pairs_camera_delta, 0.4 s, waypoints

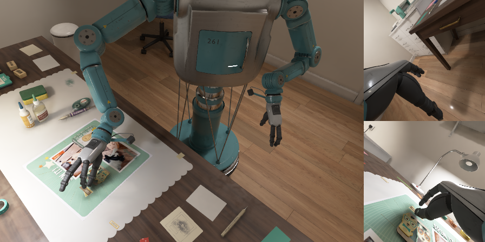R -297 191 826, -22 97 11, -31 4 -95, 47, tips 21 35 125, 21 59 125, 4 134 117. L 359 52 1123, -4 72 69, -19 -69 70, 96, tips 15 12 123, 21 -106 124, 4 -106 125. Camera 1498, 4 -72 -69

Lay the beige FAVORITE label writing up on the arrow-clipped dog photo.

R: position x=+9 y=-25 z=-7 rotation rx=+0.0 ry=+0.0 rz=+0.1 grip=-1 thumb thumb_x=-1 thumb_y=+0 thumb_z=+0 index index_x=+0 index_y=+0 index_z=+0 middle middle_x=+0 middle_y=+0 middle_z=+0 | L: position x=+0 y=+0 z=+0 rotation rx=-0.2 ry=+0.3 rz=-0.1
